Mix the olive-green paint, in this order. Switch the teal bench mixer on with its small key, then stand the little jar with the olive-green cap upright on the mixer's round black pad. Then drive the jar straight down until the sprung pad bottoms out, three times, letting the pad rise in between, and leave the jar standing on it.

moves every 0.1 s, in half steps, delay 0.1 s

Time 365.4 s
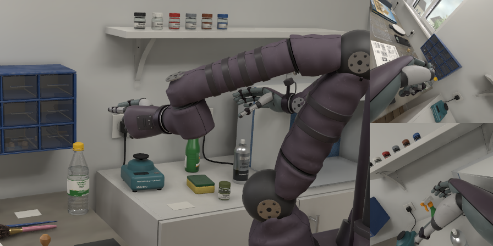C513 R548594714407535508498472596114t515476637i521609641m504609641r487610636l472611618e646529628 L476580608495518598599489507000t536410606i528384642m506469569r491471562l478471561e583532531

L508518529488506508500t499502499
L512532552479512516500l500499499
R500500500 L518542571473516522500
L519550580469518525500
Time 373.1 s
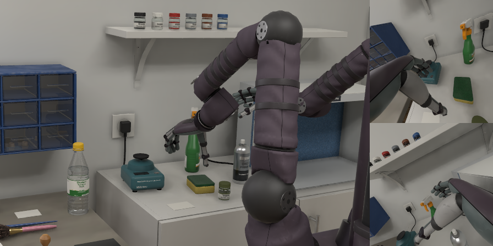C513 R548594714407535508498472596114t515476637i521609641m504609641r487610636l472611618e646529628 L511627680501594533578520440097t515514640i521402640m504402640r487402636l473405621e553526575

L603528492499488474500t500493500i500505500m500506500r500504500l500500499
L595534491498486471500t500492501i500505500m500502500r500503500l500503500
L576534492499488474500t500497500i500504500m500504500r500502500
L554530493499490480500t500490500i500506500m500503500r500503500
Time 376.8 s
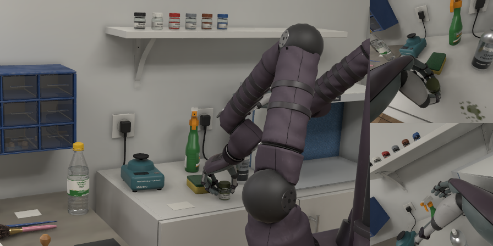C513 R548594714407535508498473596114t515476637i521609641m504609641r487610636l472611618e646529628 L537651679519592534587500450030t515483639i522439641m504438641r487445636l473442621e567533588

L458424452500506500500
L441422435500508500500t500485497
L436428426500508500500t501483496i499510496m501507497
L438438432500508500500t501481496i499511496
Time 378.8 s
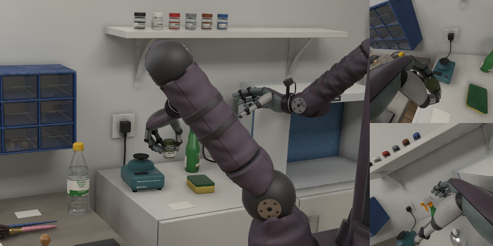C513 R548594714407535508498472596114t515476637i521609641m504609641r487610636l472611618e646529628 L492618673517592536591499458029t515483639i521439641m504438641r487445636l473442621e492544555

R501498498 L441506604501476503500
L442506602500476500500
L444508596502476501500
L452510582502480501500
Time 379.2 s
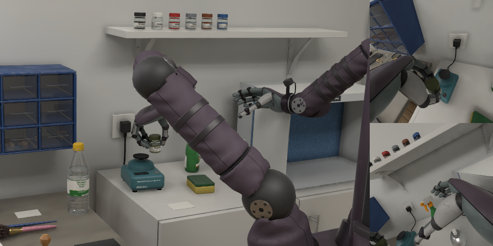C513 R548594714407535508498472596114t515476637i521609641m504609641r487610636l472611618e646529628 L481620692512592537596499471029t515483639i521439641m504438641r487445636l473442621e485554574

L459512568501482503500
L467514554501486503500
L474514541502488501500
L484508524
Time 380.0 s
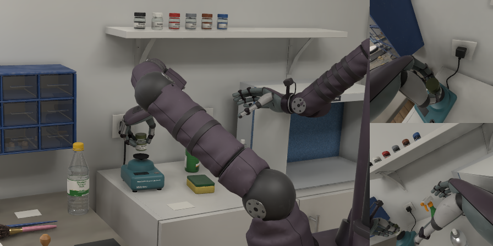C513 R548594714407535508498472596114t515476637i521609641m504609641r487610636l472611618e646529628 L471624709506592539599500485029t515483639i521439641m504438641r487445636l473442621e486564592

L500506500
L500516500
L500522500
L500522500
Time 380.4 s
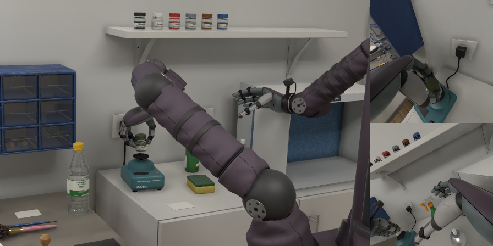C513 R548594714407535508498472596114t515476637i521609641m504609641r487610636l472611618e646529628 L470625709506592539599500485029t515483639i521439641m504438641r487445636l473442621e485565592

L501514498
L501506498
hold
hold
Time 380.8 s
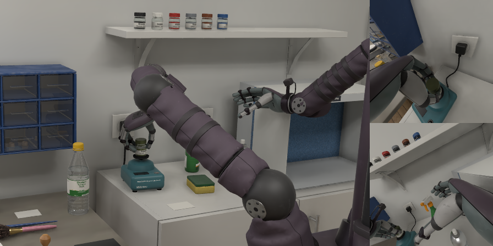C513 R548594714407535508498472596114t515476637i521609641m504609641r487610636l472611618e646529628 L470628710506592539599500485029t515483639i521439641m504438641r487445636l473442621e485566593

Lt500491499i499506498m500504498
Lt499500500i500501500m500501500
Lt500502500i500498500m500498500r500498500l500498500
Lt500503500i500495500m500495500r500495500l500495500
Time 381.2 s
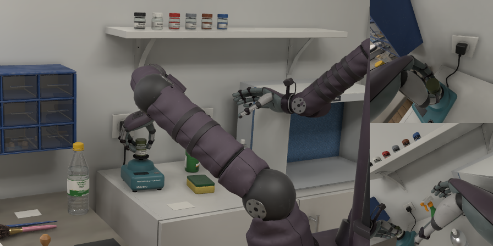C513 R548594714407535508498472596114t515476637i521609641m504609641r487610636l472611618e646529628 L470628710506592539599500485032t515485639i521438641m504437641r487444636l473442621e485566593

Lt500509500i500487500m500489500r501490500l500488500
Lt500514500i500482500m500484500r500483500l500481500
Lt500508500i500487500m500488500
Li500495500r500488500l500488500
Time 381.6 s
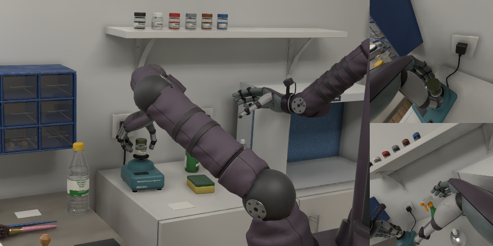C513 R548594714407535508498472596114t515476637i521609641m504609641r487610636l472611618e646529628 L470629710506592539599500485058t515496640i521422641m504423641r488430636l473425621e485566593

Lm500499500r500492500
Lt500499500
hold
hold
L501486498
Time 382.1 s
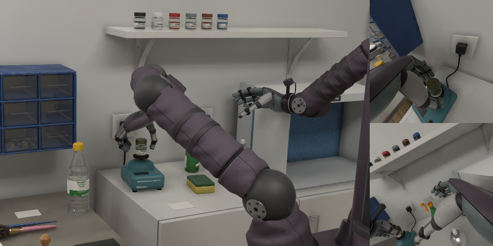C513 R548594714407535508498472596114t515476637i521609641m504609641r487610636l472611618e646529628 L470628710506592539599500485060t515495640i521421641m504420641r488420636l473417621e485566593

L501466498497500501500
L504446500
L508432501496500500500
L524438505496500500500
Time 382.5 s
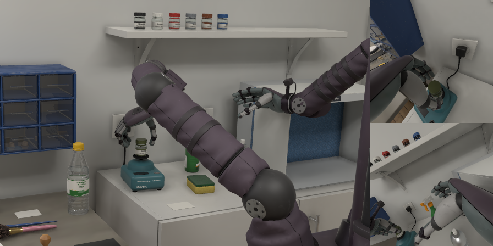C513 R548594714407535508498472596114t515476637i521609641m504609641r487610636l472611618e646529628 L470624710506592538599500485060t515495640i521421641m504420641r488420636l473417621e486564593

L545456511493500502500
L555482512
L551506511496500500500
L532524506497500501500
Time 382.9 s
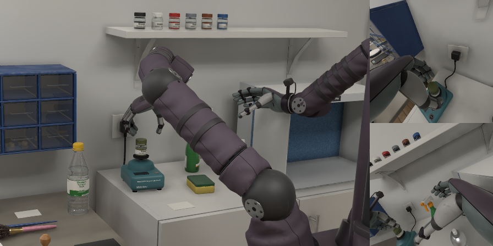C513 R548594714407535508498472596114t515476637i521609641m504609641r487610636l472611618e646529628 L478616712505594535599500485060t515495640i521421641m504420641r488420636l473417621e491562597

L518532503
L507530498
hold
hold
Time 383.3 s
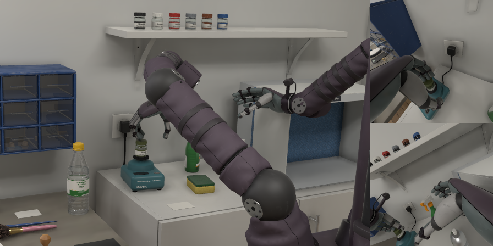C513 R548594714407535508498472596114t515476637i521609641m504609641r487610636l472611618e646529628 L481620712504594534599501485060t515495640i521421641m504420641r488420635l473417621e491563598

L501510498
L501502498
L501486498r499500501
L501478498
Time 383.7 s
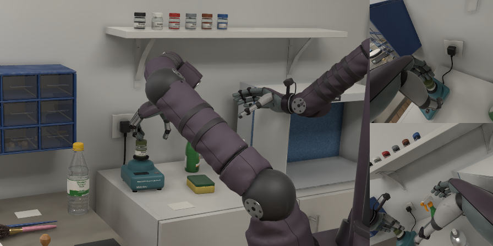C513 R548594714407535508498472596114t515476637i521609641m504609641r487610636l472611618e646529628 L481620712504594534599501485060t515495640i521421641m504420641r488420635l473417621e491563598

L501476498
L503486499
L503502499
L501514498e492514503
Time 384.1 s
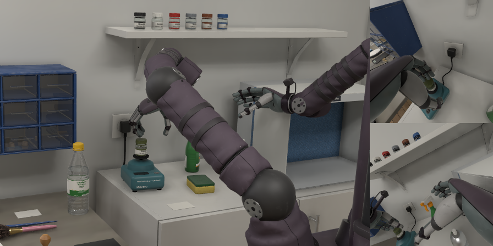C513 R548594714407535508498472596114t515476637i521609641m504609641r487610636l472611618e646529628 L481617712505594534599500485060t515495640i521421641m504420641r487420636l473417621e492562598

L501524498e490516503
L501522498
L501514498
L501512498
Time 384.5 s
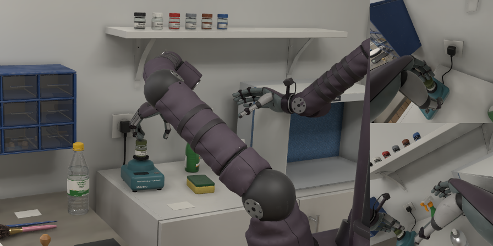C513 R548594714407535508498472596114t515476637i521609641m504609641r487610636l472611618e646529628 L481620712504594534599501485060t515495640i521421641m504420641r488420635l473417621e491564598

Lr500499501
L501502498
L501486498
L501478498
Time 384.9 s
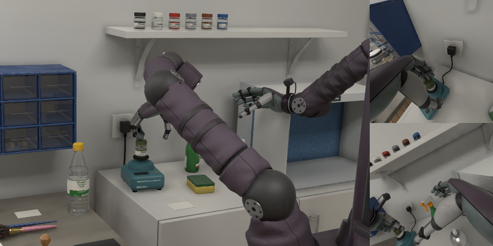C513 R548594714407535508498472596114t515476637i521609641m504609641r487610636l472611618e646529628 L481620712504594534599501485060t515495640i521421641m504420641r488420635l473417621e491564598

L501476498
L501486498
L501500498
L501514498
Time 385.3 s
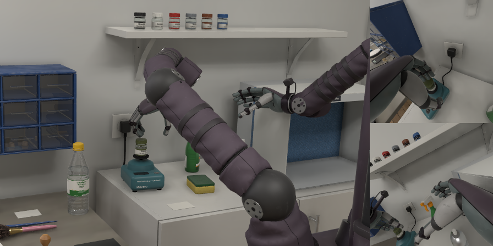C513 R548594714407535508498472596114t515476637i521609641m504609641r487610636l472611618e646529628 L481617712505594534599500485060t515495640i521421641m504420641r488419636l473417621e491563598

L501524498
L501522498
hold
hold
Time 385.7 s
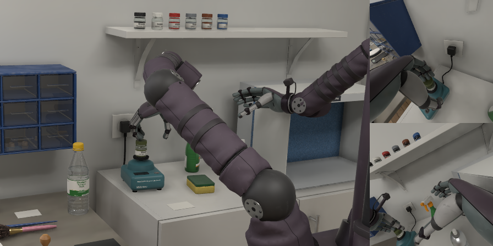C513 R548594714407535508498472596114t515476637i521609641m504609641r487610636l472611618e646529628 L481620712504594534599501485060t515495640i521421641m504420641r488420635l473417621e491563598

hold
L502480494
L505456487
L518442458r499500501
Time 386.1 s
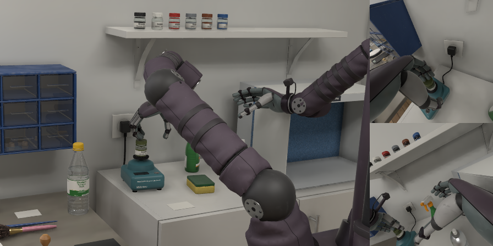C513 R548594714407535508498473596114t515476637i521609641m504609641r487610636l472611618e646529628 L481619712504594533599501485060t515495640i521421641m504420641r488420636l473417621e491563598

L533448425
L543464399
L546476389r500500499
L546482389
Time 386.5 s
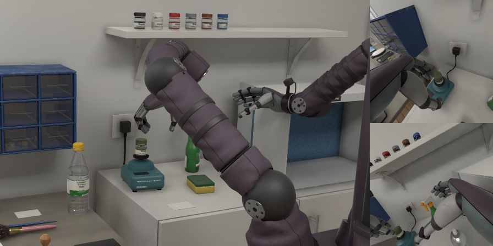C513 R548594714407535508498472596114t515476637i521609641m504609641r487610636l472611618e646529628 L487610699505594534599501485060t515495640i521421641m504420641r487420637l473417621e491555587

L545484393e517448410
L538488410
L530490432
L517494460
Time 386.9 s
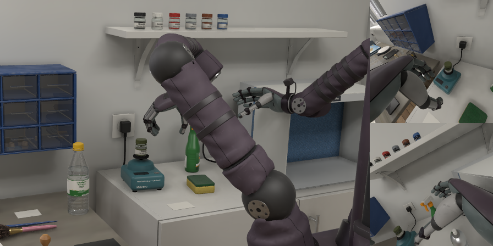C513 R548594714407535508498472596114t515476637i521609641m504609641r487610636l472611618e646529628 L494608681504594535599501485060t515495640i521421641m504420641r487420636l473417621e494545571

hold
hold
hold
hold
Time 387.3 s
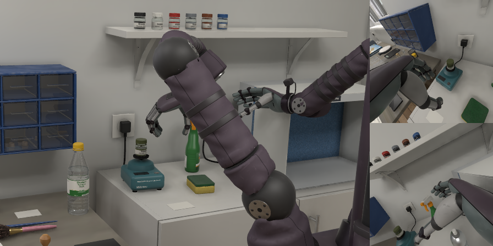C513 R548594714407535508498472596114t515476637i521609641m504609641r487610636l472611618e646529628 L496607678505594534599500485060t515495640i521421641m504420641r487420636l473417621e496542566

hold
hold
hold
hold
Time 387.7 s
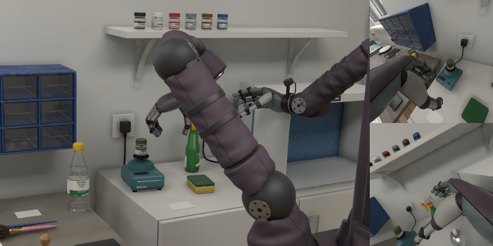C513 R548594714407535508498472596114t515476637i521609641m504609641r487610636l472611618e646529628 L496607678505594534599500485060t515495640i521421641m504420641r487420636l473417621e496542566

hold
hold
hold
hold
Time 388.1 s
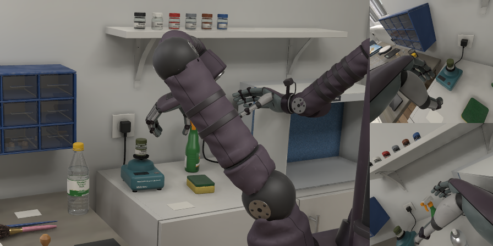C513 R548594714407535508498472596114t515476637i521609641m504609641r487610636l472611618e646529628 L496607678505594534599500485060t515495640i521421641m504420641r487420636l473417621e496542566

done
